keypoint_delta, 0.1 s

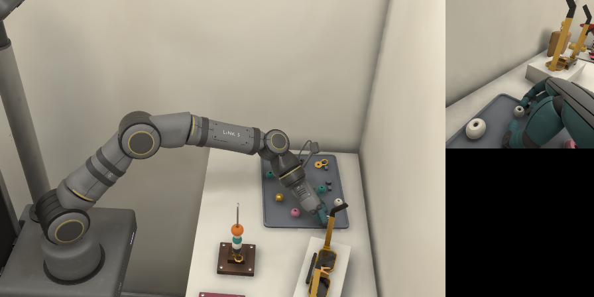R 248 998 926, 60 80 0, 8 -6 -100, 15, tips 14 20 91, 14 59 92, 5 36 62. Base. Camera 1824, 0 65 76, 100 0 0

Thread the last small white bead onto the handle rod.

R500500501500501504500501495t500500500i500500500m499500500 B500500500
